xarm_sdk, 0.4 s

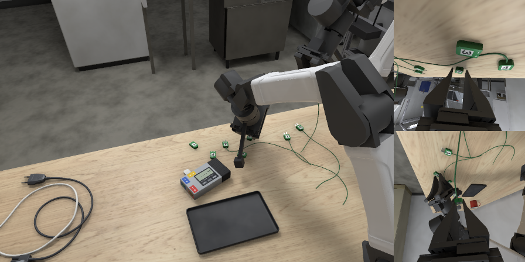R 264 -81 174, 34 55 -77, -85 52 0, 15. L 387 -45 15, -10 -63 -77, 99 -15 -1, 27. Camera 321 612 627, 24 -70 -67, -95 -30 -3
right.set_servo_cartesian([263.7, -81.4, 173.8, -179.7, 40.0, -121.2])
right.set_gripper_position(168)
left.set_servo_cartesian([387.2, -45.5, 14.7, -179.3, 39.8, 81.6])
left.set_gripper_position(309)

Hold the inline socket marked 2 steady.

right.set_servo_cartesian([257.5, -66.4, 172.9, -176.7, 39.5, -122.1])
right.set_gripper_position(54)
left.set_servo_cartesian([381.5, -39.9, 17.3, -177.1, 38.5, 83.3])
left.set_gripper_position(343)
